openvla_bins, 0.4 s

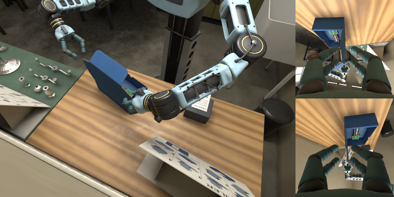R -339 -221 800, 50 81 31, 73 -58 35, 29, tips 19 -23 131, 19 23 131, -19 23 131, -19 -22 131. L -60 6 656, -51 -5 86, -70 61 -37, 29, tips 19 22 131, 19 -22 131, -19 -23 131, -19 22 131. Base. Camera 776, 0 -54 -84

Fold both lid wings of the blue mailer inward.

142 144 135 121 120 127 45 128 131 128 128 125 128 128 126 128 128 130 128 125 122 150 124 118 122 44 128 125 128 128 131 128 128 131 129 128 125 128 128 128 128
